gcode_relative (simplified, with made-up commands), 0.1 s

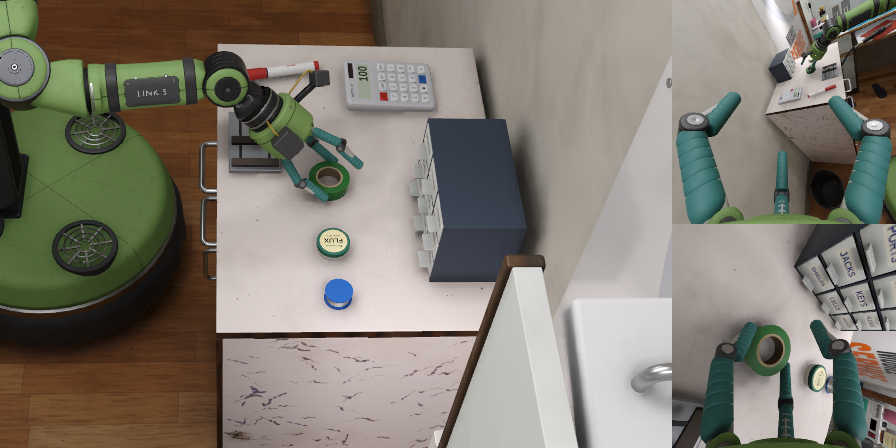R 552 -503 33, 73 -19 -66, 64 -17 75, 70. L 429 93 289, 34 -92 -18, -94 -34 -4, 102. Camera 382 -1560 1326, 10 59 -80, 99 -6 8

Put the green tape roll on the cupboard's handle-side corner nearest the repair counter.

T1 G91 G1 X0.0 Y0.0 Z5.5 A0.0 B-0.1 C-0.5 S64.9
